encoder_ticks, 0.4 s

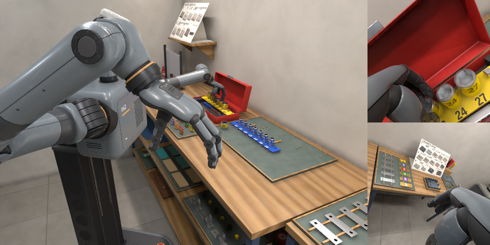R joints 121 124 -87 105 -76 86 -172, 421 -399 1198, 0 0 -100, 100 0 0, 96, tips 17 -13 122, 29 106 123, 6 107 125, -18 107 121. L joints -27 61 40 90 58 -64 12, 351 754 873, 1 0 -100, -80 -60 -1, 24, tips 16 -28 124, 25 -68 125, 6 -69 124, -14 -43 56. Torso joints 576. Base. Camera 530 -813 1453, -23 88 -42, 97 24 -2
3419,3457,1055,3245,1188,3022,92,96,17,-13,122,29,106,123,6,107,125,-18,107,121,1743,2737,2506,3076,2711,1318,2182,24,16,-28,124,25,-68,125,6,-69,124,-14,-43,56,576,0,0,2048

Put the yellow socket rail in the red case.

3418,3455,1055,3244,1187,3020,93,96,17,-13,122,29,106,124,6,107,125,-18,107,121,1741,2733,2504,3076,2713,1319,2179,38,17,-20,124,26,-75,125,6,-77,125,-14,-42,60,577,0,0,2047
